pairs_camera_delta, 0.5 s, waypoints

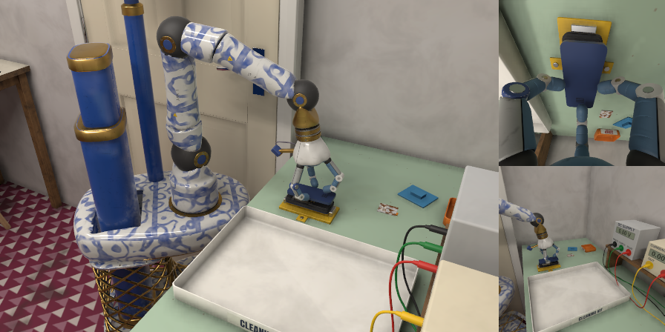R 169 67 1124, 19 90 39, 81 -37 46, 45, tips 0 -35 136, 27 18 134, -21 12 130. Base. Camera 698, -1 -85 -52

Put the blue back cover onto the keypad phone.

position x=-2 y=+8 z=+2 rotation rx=-0.3 ry=+0.0 rz=+0.2 grip=-15 thumb thumb_x=+0 thumb_y=+6 thumb_z=-2 index index_x=-5 index_y=-8 index_z=-3 middle middle_x=+0 middle_y=+0 middle_z=+0 | base forward=+0 left=+0 turn_left=+0.0
